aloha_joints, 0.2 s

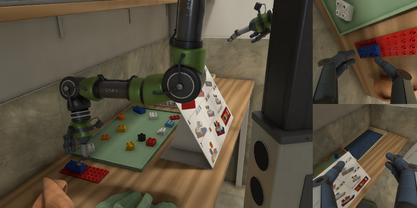R joints -2 -16 138 55 -80 68, 482 -86 372, 78 26 -56, 28 -96 -6, 97, tips 0 -58 146, 12 56 147, -12 56 147. L joints 65 -3 91 -17 -102 -28, 221 586 62, 19 33 -93, -78 -53 -34, 45, tips 0 32 145, 12 -31 147, -12 -30 147. Torso joints 832. Base. Camera -561 385 544, 92 -9 -38, -12 -99 -4
[1.135, -0.045, 1.597, -0.298, -1.783, -0.484, 0.36, 0.000, 0.032, 0.145, 0.012, -0.031, 0.147, -0.012, -0.030, 0.147, -0.033, -0.278, 2.409, 0.955, -1.396, 1.179, 0.77, 0.000, -0.058, 0.146, 0.012, 0.056, 0.147, -0.012, 0.056, 0.147, 0.832, 0.000, 0.000, 0.000]

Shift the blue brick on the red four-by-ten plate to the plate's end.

[1.242, -0.024, 1.582, 0.053, -1.872, -0.020, 0.36, 0.000, 0.032, 0.145, 0.012, -0.031, 0.147, -0.012, -0.031, 0.147, -0.032, -0.278, 2.408, 0.955, -1.397, 1.179, 0.71, 0.000, -0.054, 0.146, 0.012, 0.052, 0.147, -0.012, 0.052, 0.147, 0.832, 0.000, 0.000, 0.000]
